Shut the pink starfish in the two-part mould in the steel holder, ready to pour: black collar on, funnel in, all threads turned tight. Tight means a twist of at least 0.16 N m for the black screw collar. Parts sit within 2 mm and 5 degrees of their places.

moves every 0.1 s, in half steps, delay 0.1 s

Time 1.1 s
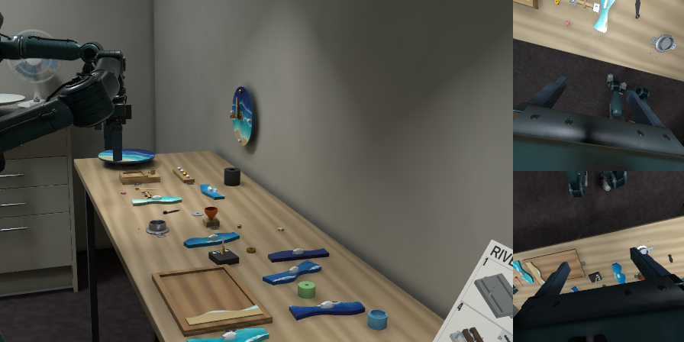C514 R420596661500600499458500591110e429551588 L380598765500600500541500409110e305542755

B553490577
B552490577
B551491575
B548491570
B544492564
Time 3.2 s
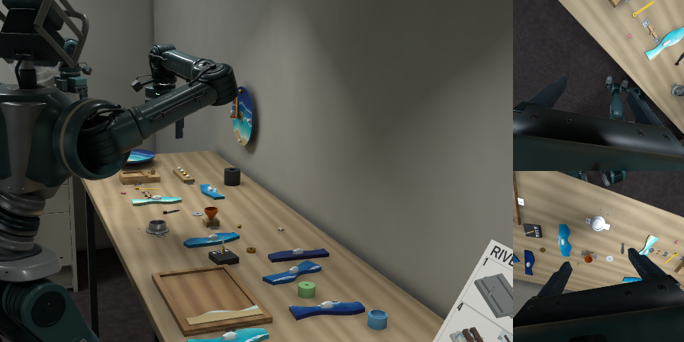C514 R442598717501600499425501566094e483552652 L355598796500600500578500437110e293542753

R568526424499526494500
R571526421499528494500e530514408
R571526421499528494500
R571526421499528494500
R571526421499528494500
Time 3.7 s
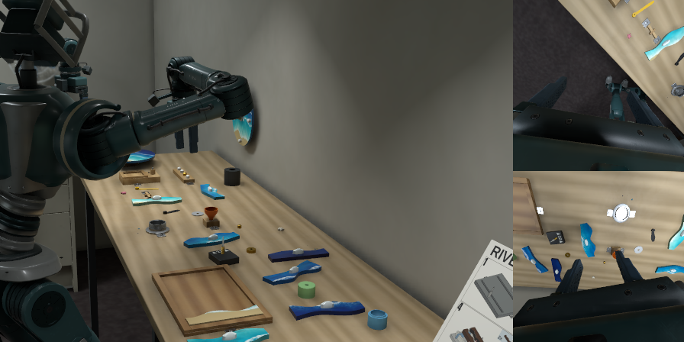C514 R460604696506600499444504583061e491558627 L355598796500600500578500437110e293542753

R573526422499528494500
R571526421499528494500
R571526421498528493500
R571526421498530493500
R571526421499530494500
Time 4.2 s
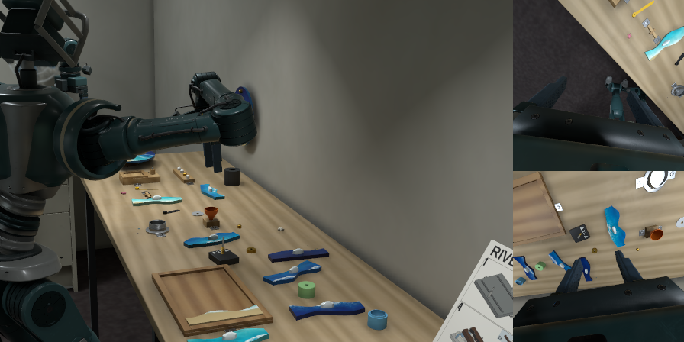C514 R480612674511599496469507595061e490568601 L355598796500600500578500437110e293542753

R571526421499528494500
R571526421499526494500
R571526421499528494500
R571526421499528494500
R571526421498528493500
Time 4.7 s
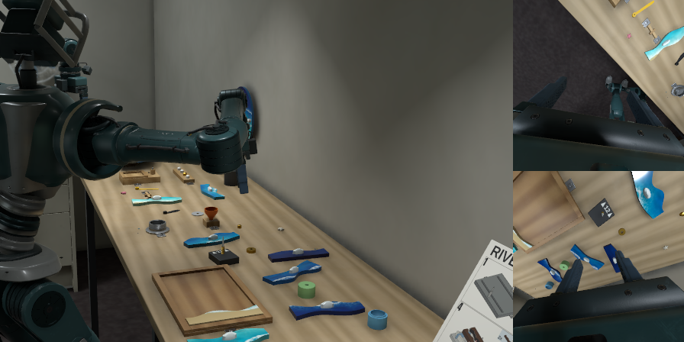C514 R499619653514599493496508600061e482577581 L355598796500600500578500437110e293542753

R571526421499530492500
R570526423501528493500
R571526421499528494500e471518466
R571526421499528494500e476518476
R571526421501528493500e478518480
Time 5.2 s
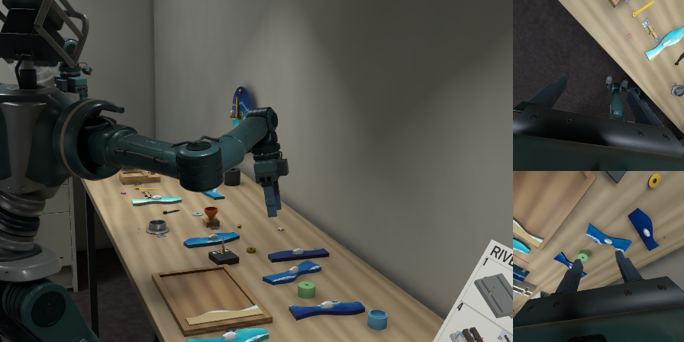C514 R519626631517598488523508597061e474582571 L355598796500600500578500437110e293542753

R568524421501528493500
R568526421499528494500
R568526421499528494500
R571526421499528492500
R571526421499528492500
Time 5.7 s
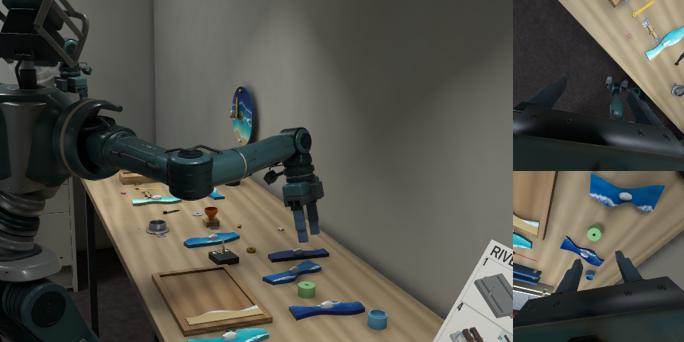C514 R538633609518597484548506587061e472583568 L355598796500600500578500437110e293542753

R569526420499528494500
R570524423499528494500
R571524424501528493500
R571526424501528493500
R567528426499528494500
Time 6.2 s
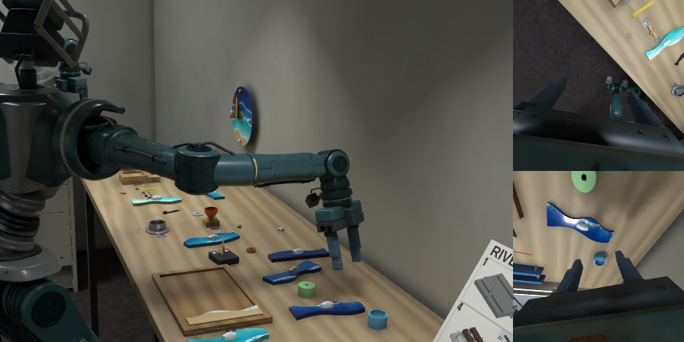C514 R557640587519596479570502571061e477581574 L355598796500600500578500437110e293542753

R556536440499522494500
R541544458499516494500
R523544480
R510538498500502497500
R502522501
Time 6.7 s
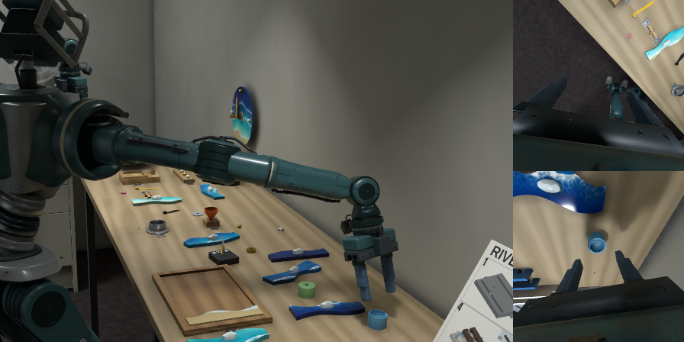C514 R568651575518595475580500560061e485582586 L355598796500600500578500437110e293542753

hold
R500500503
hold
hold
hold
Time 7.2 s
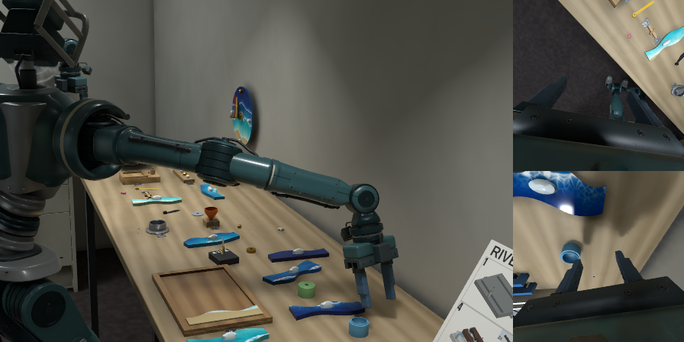C514 R568653575519595475580500560061e485582586 L355598796500600500578500437110e293542753

R498500499498506499500
R497500497497512497500
R494498495494522498500
R491498492493530497500
R489498491493532497500
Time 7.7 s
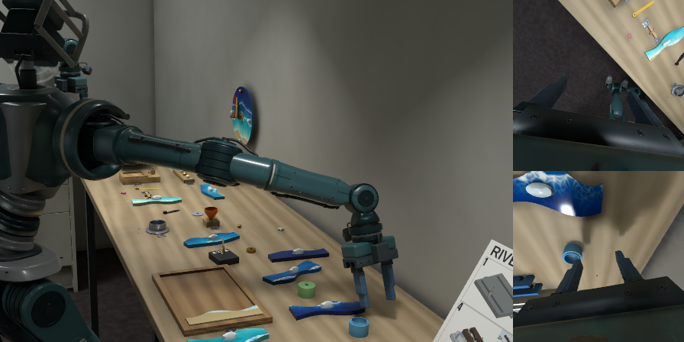C514 R567652574517594470587500549061e485582586 L355598796500600500578500437110e293542753

R489498491493532497500
R492498494493524497500
R494498495494516498500
hold
R499500502500502500500
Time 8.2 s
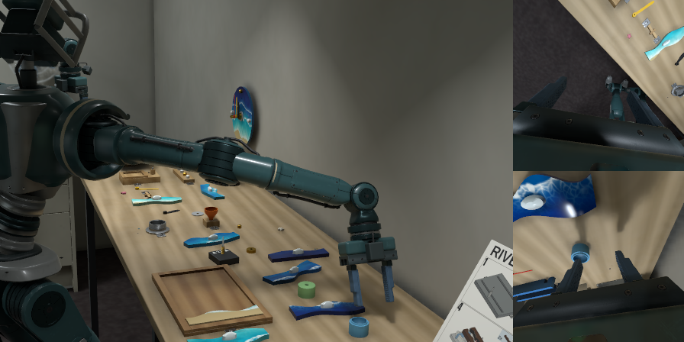C514 R565652572512591461596500529061e486582588 L355598796500600500578500437110e293542753

hold
hold
hold
R497500497503498503500
R494502495507494503500
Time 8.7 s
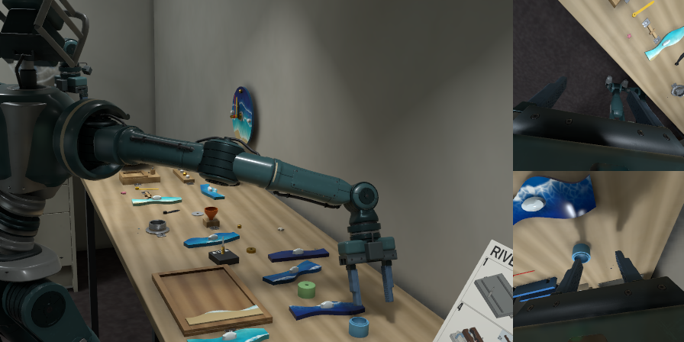C514 R564652572512592462596500529061e486582588 L355598796500600500578500437110e293542753

R489502488512488504500
R484502485517484508500
R480502484521482509500
R478502482522480510500
R478502482521480509500
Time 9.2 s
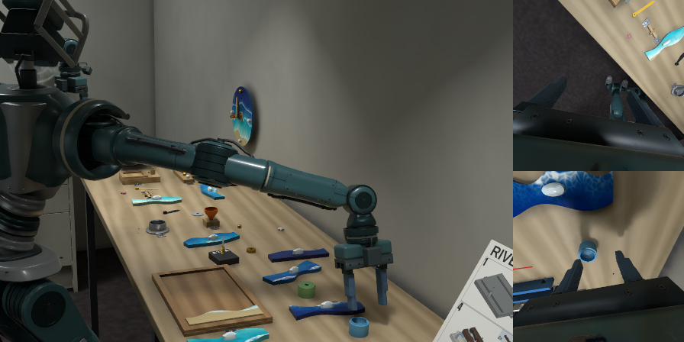C514 R560652569509597479590501543061e482581581 L355598796500600500578500437110e293542753

R481502485519482508500
R486502489515488507500
R489502494509492505500
hold
hold
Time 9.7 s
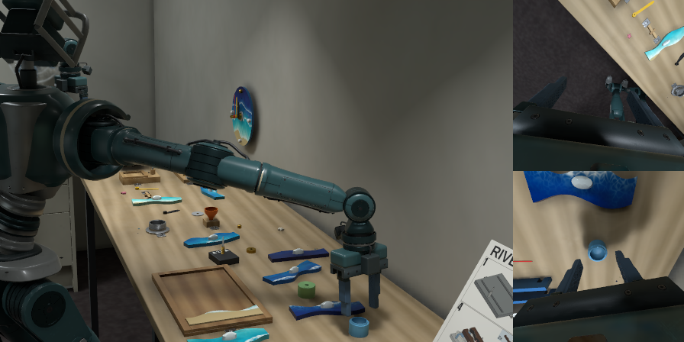C514 R556653566506599491585500552061e480581579 L355598796500600500578500437110e293542753

R501498498500500500500
hold
R500500500
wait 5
R498500499
hold
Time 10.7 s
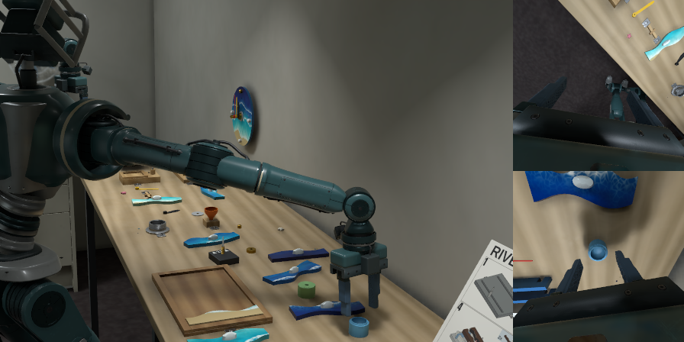C514 R556653566506599491585500552061e480581578 L355598796500600500578500437110e293542753

hold
hold
R500512500
R501522498
R501530498
R500532500500500500487
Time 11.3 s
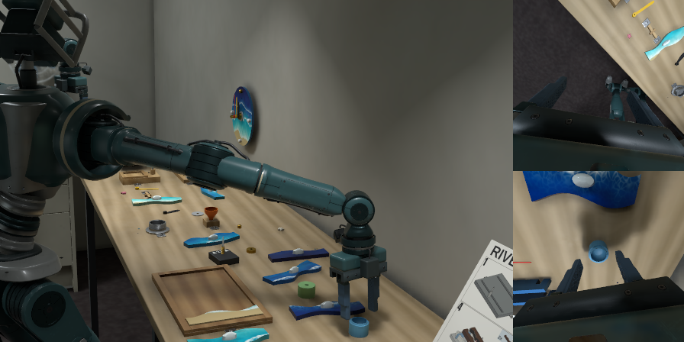C514 R556656565506599491585500552061e481582580 L355598796500600500578500437110e293542753

R500526500
R500516500
hold
hold
R500500500500500500489
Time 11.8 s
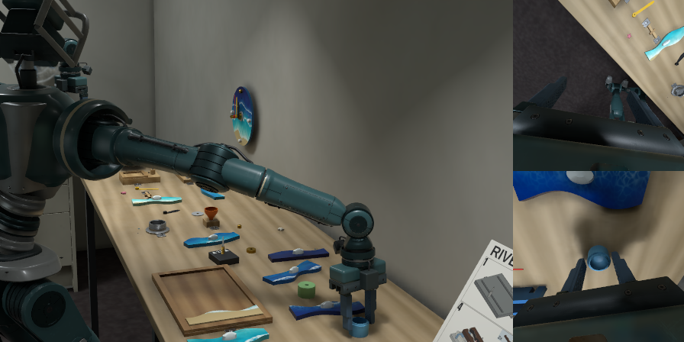C514 R556661566505599491585500552048e482583582 L355598796500600500578500437110e293542753

hold
hold
R500500500500500500495
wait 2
R500484500 L495510491503504497496
R499462502 L488524480505506494500
